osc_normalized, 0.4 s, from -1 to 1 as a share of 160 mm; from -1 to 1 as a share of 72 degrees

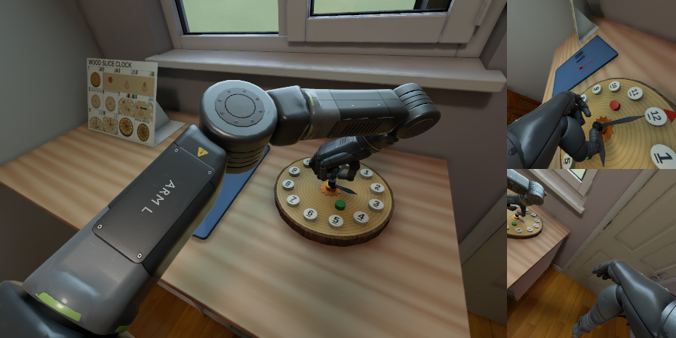R 300 -380 362, 1 0 -100, 100 0 1, 96, tips 15 -12 123, 21 106 124, 4 106 125, -13 107 122, -28 104 102. L 609 101 69, 0 0 -100, 12 -99 0, 13, tips 17 -27 106, 17 -67 107, 6 -44 74, -10 -40 66, -22 -40 59. Base. Head 29 30. Camera 173 41 468, 64 42 -65, 47 -88 -10

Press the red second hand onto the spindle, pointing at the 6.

[-0.001, 0.003, 0.001, 0.000, 0.000, 0.000, -1.00, 0.000, 0.000, 0.000, 0.000, 0.000, 0.000, 0.000, 0.000, 0.000, 0.000, 0.000, 0.000, 0.000, 0.000, 0.000, -0.060, 0.519, 0.102, 0.002, 0.000, 0.012, 0.73, 0.000, 0.000, 0.000, 0.000, 0.000, 0.000, 0.000, 0.000, 0.000, 0.000, 0.000, 0.000, 0.002, 0.007, 0.006, 0.000, 0.000, 0.000, 0.000, 0.000]
